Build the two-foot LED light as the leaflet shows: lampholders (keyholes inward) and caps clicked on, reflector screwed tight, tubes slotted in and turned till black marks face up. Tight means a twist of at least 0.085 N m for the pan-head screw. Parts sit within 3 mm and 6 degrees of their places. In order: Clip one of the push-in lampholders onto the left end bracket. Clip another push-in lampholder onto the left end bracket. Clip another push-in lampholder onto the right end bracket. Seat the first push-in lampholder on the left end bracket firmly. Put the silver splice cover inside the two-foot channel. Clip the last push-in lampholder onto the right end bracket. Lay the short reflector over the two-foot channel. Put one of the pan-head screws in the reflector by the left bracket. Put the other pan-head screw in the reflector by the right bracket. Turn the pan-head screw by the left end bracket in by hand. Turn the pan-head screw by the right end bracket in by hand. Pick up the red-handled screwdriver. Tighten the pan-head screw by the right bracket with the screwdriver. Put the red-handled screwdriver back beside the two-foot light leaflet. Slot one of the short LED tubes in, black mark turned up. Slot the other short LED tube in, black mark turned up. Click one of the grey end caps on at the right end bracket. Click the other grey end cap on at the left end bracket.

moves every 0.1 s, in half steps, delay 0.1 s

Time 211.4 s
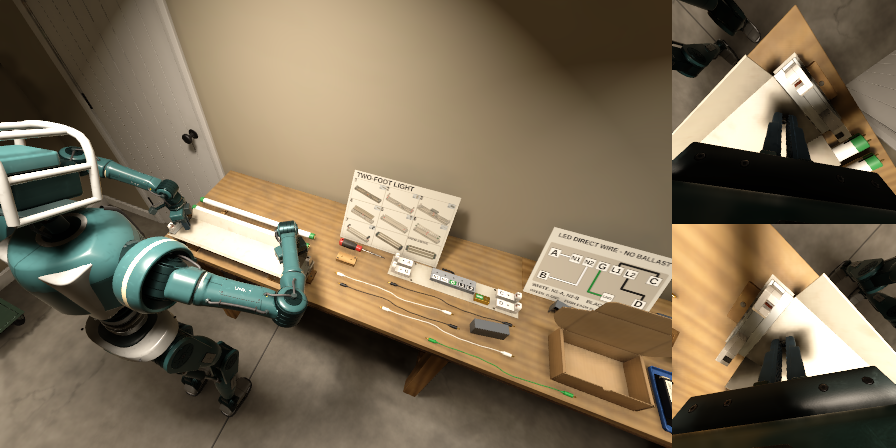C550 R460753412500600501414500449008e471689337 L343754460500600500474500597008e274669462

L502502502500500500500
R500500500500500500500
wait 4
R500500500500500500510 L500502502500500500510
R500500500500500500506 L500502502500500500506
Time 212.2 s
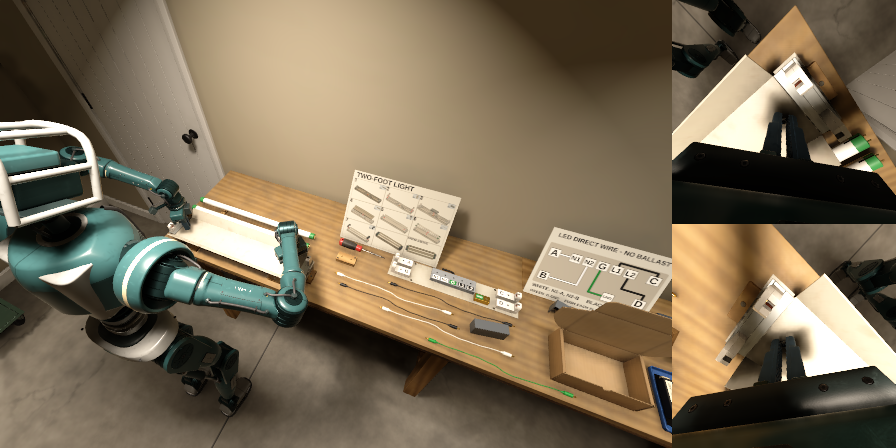C550 R460753412500600501414500448012e471689337 L343754460500600500474500597011e274669462

hold
L502500498
R500502500498480500500 L502500498500478500500
R500506500498440500500 L500500500500440500500
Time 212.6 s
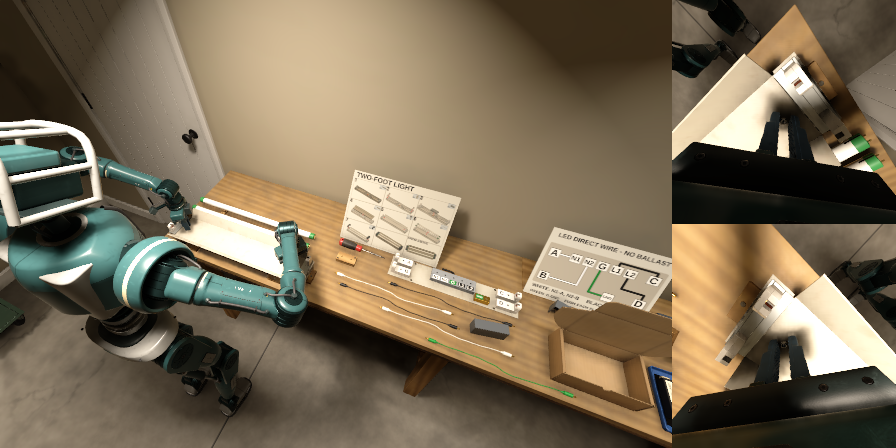C550 R461753412500600500417500444014e471689338 L343754460500600500468500595014e274669462

R498508500498406502500 L500500502502410500500
R496508500500394502500 L500500500502400502500
R496508500500392502500 L502500500500400502500
R496508500498392502500 L500502500500400500500
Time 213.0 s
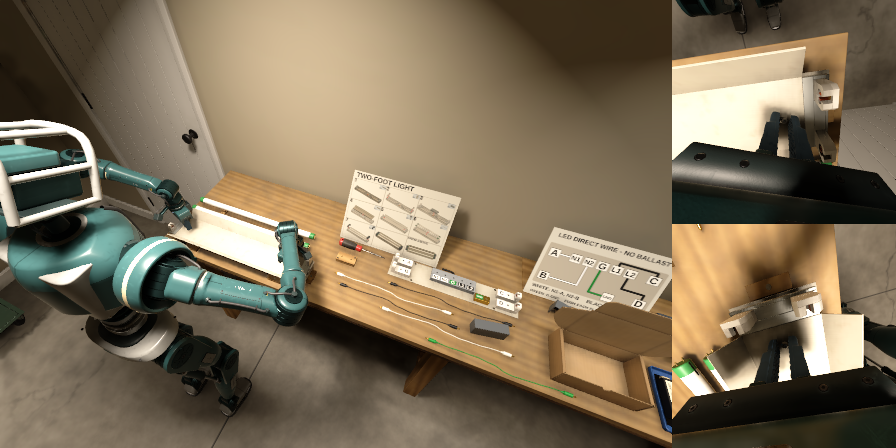C550 R461753412500600501475501403014e471687338 L343754460499600500415500553014e273672461

R496508500498392502500 L500500502500402500500
R494508498498390504500 L500500500500400500500e496506498
R492508496498390504500 L500500500500400502500
R494508496498390502500 L500500500500400502500
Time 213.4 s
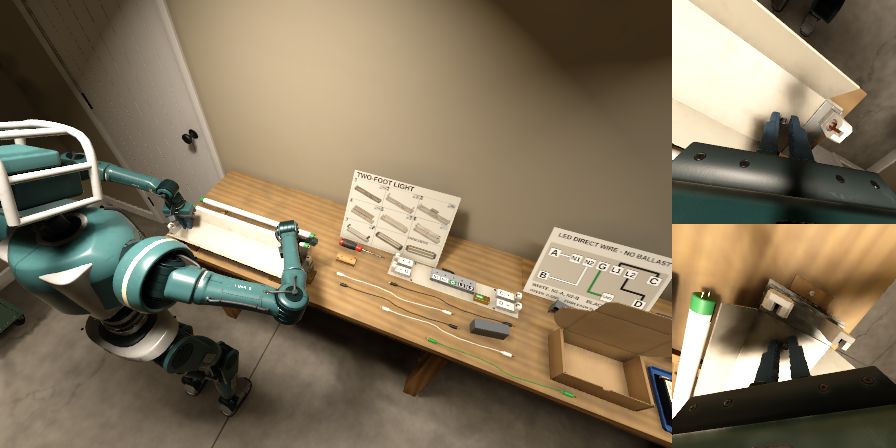C550 R461753413500600501551501414014e472686338 L343754460500600500402500483014e272674461

R496508496498392502500 L500500500500400500500
R496506494496392502500 L500500500502398500500
R496506494498392502500 L500500500502400502500
R498506494498392502500 L500500500500402502500
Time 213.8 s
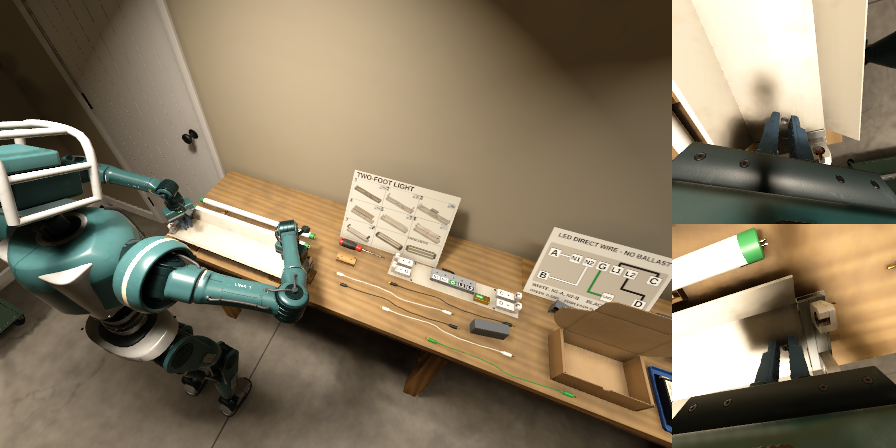C550 R461753413500600501597500476013e472685339 L342754460500600500439500421014e271677460

R498506494498392502500 L502500500500402500500e498508498
R498506496498392502500 L500500500500400500500
R498506498498392502500 L500500500500400502500
R498506500500392502500 L500500500500398502500
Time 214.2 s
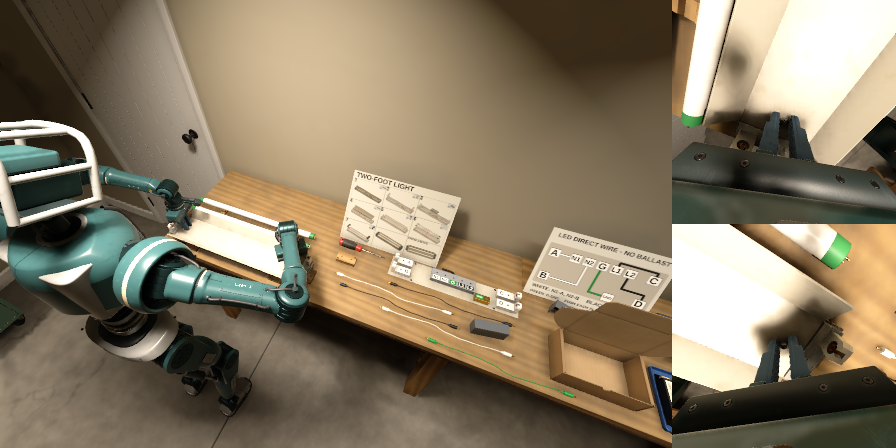C550 R461753412500600500586500552014e472684339 L342754460500600500507500400014e270679459

R498506502500394502500 L502502500500402502500
R496506502500392502500 L502500500502400502500
R496506502498390504500 L500500500502400502500e498508498
R496506500498392504500e502494506 L500500500500402500500
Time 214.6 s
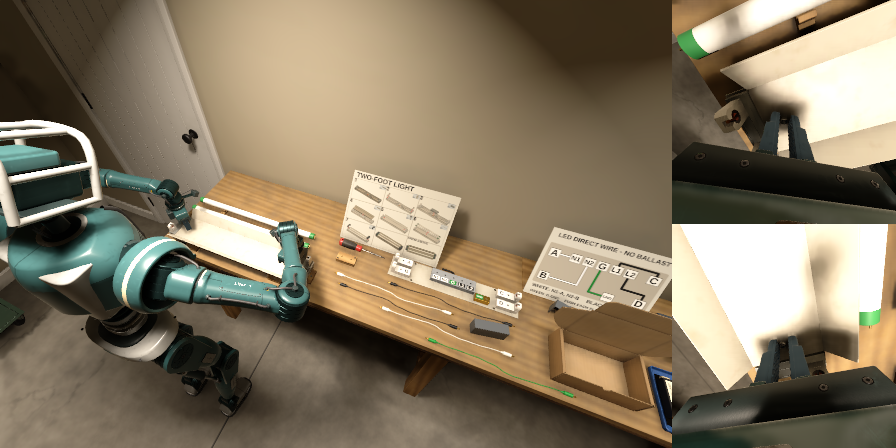C550 R461753412500600500524500597014e473683339 L343754460500600500572500431014e270682458

R496506500498392502500 L500500502500400500500
R494506498498394502500 L500500502500400500500
R494506498498416502500 L500502500500422502500
R496506498498456502500 L500500500500462502500
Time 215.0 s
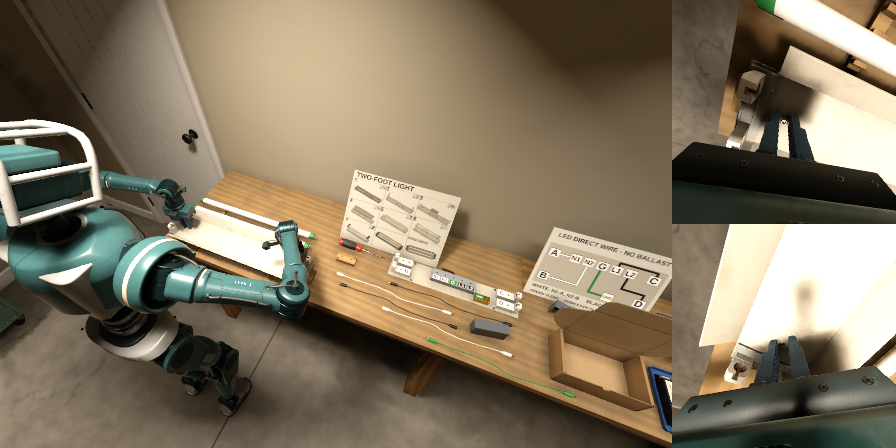C550 R461753412500600501454500589014e473682339 L342754460500600500600500491014e269685457

L502500500500490500500
hold
R498506496498500502486 L500500500500500500486
hold
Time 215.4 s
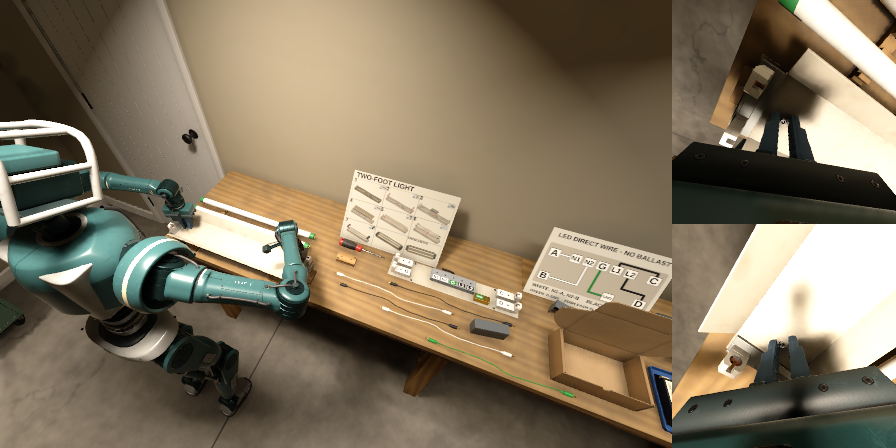C550 R460753412500600500449500586014e473682340 L342754460500600500600500496009e269685457

hold
hold
R496506502500526500500 L502500500500522500500
R496508502500566500500 L500500500500562498500
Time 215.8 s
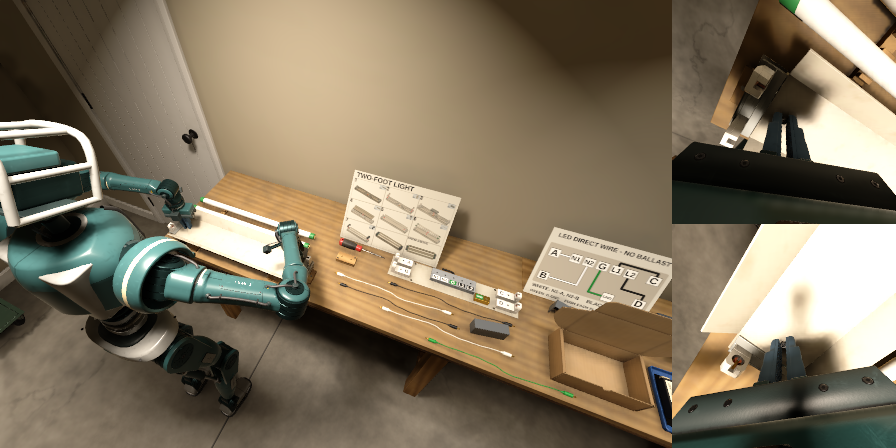C550 R461753412500600500455500589008e473682339 L342754460500600500600500490008e270685457

R496508502500596500500 L500500500500590498500
R496508502500608500500 L500500500500598498500
R496508502500610500500 L500500500500600500500e508480508
R496508502500610498500 L500500500500600500500
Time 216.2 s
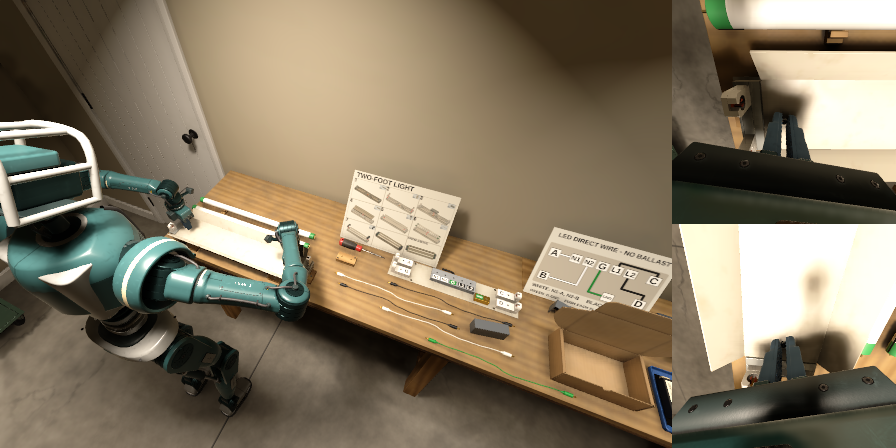C550 R461753412500600500525500597008e473683339 L343754460500600500570500429008e270682458

R496508502500610498500 L500500500498600500500
R496508504500612500500e500502502 L500500500498600500500
R496508504500610500500 L500500500500600500500
R496508504502608500500 L498500500500598498500
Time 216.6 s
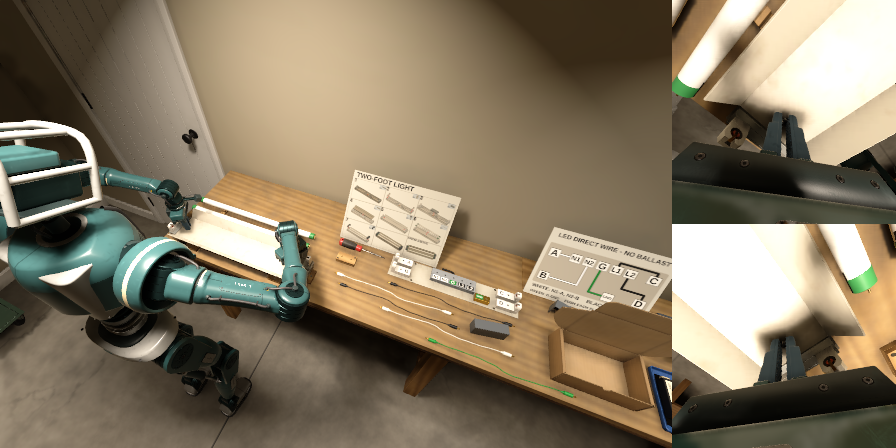C550 R461753411500600500586500551008e473683339 L343754460500600500505500400008e271679459

R498508504502610498500 L498500500498600498500
R498508504500610500500 L498500502498600500500
R498508504500610500500 L498500502500600500500e508484504
R498508504500610498500 L498500502500600500500
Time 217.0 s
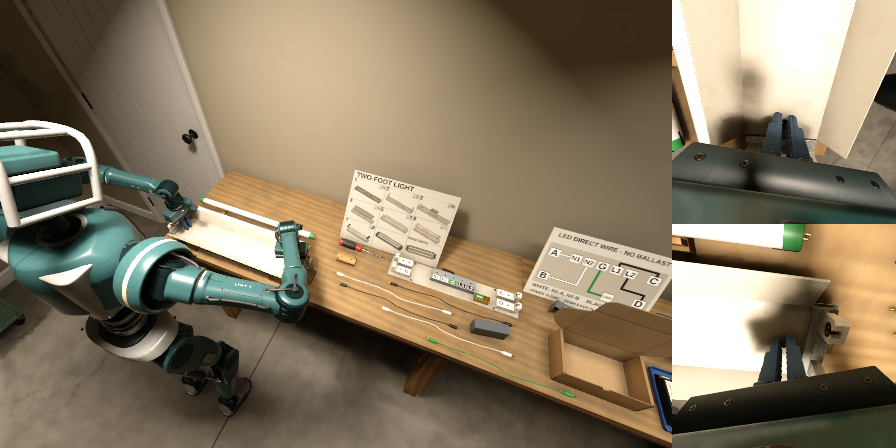C550 R460753411499600500597500475008e472684339 L343754460501600500437500422008e271677460

R498508504500610498500 L498500502500600500500
R498508504500610498500 L498500502500598500500
R498508504500610498500 L500500502500600500500
R500508504502608498500 L500500502500600500500e506486504
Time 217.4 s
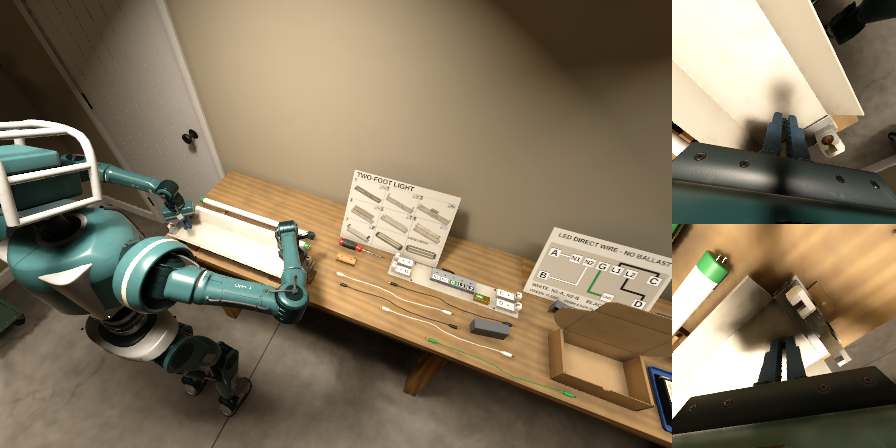C550 R460753411500600499550499413008e472686338 L343754460500600500401500485008e272674460

R500508504502610498500 L500500502500600500500
R500508504500612500500 L500502502500600500500
R500508502500610500500 L500502502500600500500
R500510502500610498500 L500502502500600498500e508482504
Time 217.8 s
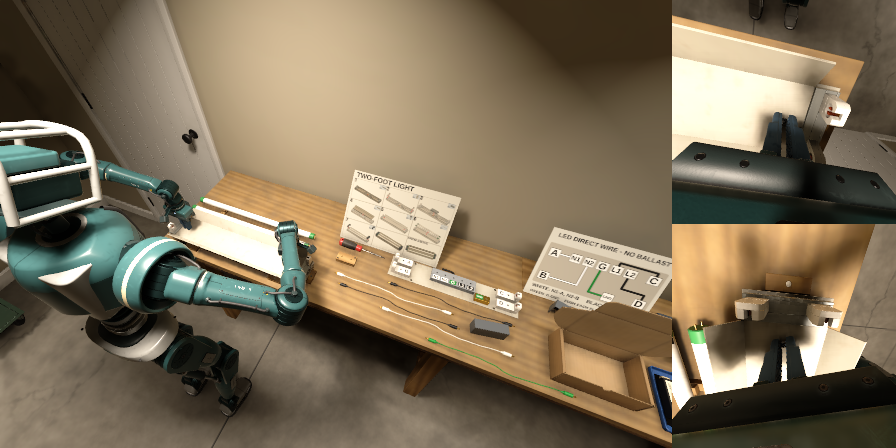C550 R460753412500600500475500403008e471687338 L343754460500600500416500555008e273672461

R500510502500612498500 L500502502498600498500
R500510502500610500500e496508502 L500502502498598500500
R498510502500588500500e496506502 L500502502500578500500
R498510502500544500500e498504502 L500502502500540500500
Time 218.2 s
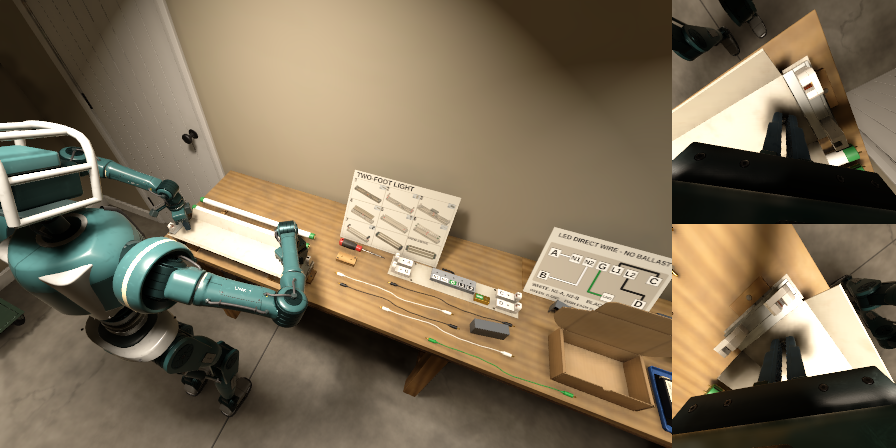C550 R460753412500600501417500445008e471689338 L343754460500600500469500595008e275669462

hold
hold
hold
R500502502500500500500
hold
